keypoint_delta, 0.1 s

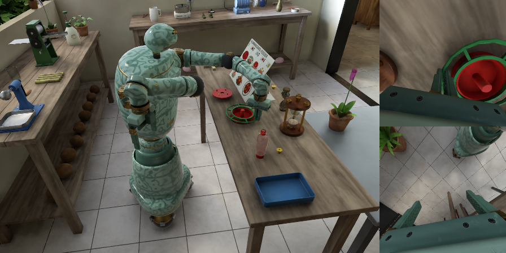R -199 603 781, 0 100 0, 41 0 91, 110. L 332 811 1180, 0 100 0, -78 0 62, 7. Base. Camera 845, -3 58 81, 100 5 0

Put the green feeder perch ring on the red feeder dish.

L500513500504499496497499502 B500500500
